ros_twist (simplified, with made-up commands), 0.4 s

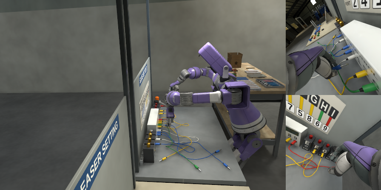R 457 -350 223, 1 0 -100, 98 -18 1, 26, tips 15 27 124, 24 68 126, 6 67 125, -10 40 66. L 507 34 89, 5 1 -100, 13 -99 0, 9, tips 15 -35 124, 24 -58 125, 6 -58 124, -10 -43 56. Base. Camera 482 1662 899, 13 -94 -32, -99 -12 -5

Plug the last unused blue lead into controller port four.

right_twist: {linear: {x: 0.000, y: 0.000, z: 0.000}, angular: {x: 0.00, y: 0.00, z: 0.00}}
right_gripper: {position: 0.025}
right_thumb: {thumb_x: 0.000, thumb_y: 0.000, thumb_z: 0.000}
right_index: {index_x: 0.000, index_y: 0.000, index_z: 0.000}
right_middle: {middle_x: 0.000, middle_y: 0.000, middle_z: 0.000}
right_ring: {ring_x: 0.000, ring_y: 0.000, ring_z: 0.000}
left_twist: {linear: {x: 0.020, y: -0.002, z: -0.035}, angular: {x: 0.01, y: 0.05, z: 0.02}}
left_gripper: {position: 0.000}
left_thumb: {thumb_x: 0.000, thumb_y: 0.000, thumb_z: 0.000}
left_index: {index_x: 0.000, index_y: 0.000, index_z: 0.000}
left_middle: {middle_x: 0.000, middle_y: 0.000, middle_z: 0.000}
left_ring: {ring_x: 0.000, ring_y: 0.000, ring_z: 0.000}
cmd_vel: {linear: {x: 0.000, y: 0.000}, angular: {z: 0.000}}
